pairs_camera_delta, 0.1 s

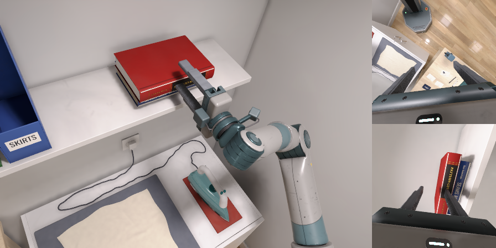R -8 -125 746, -52 -71 48, -13 62 78, 71. L -214 548 371, -13 61 78, -22 75 -62, 128. Camera 2132, 13 -61 -78

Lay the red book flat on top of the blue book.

R: position x=-11 y=-15 z=+13 rotation rx=+0.3 ry=-0.1 rz=+0.1 grip=+1 | L: position x=+0 y=-1 z=+1
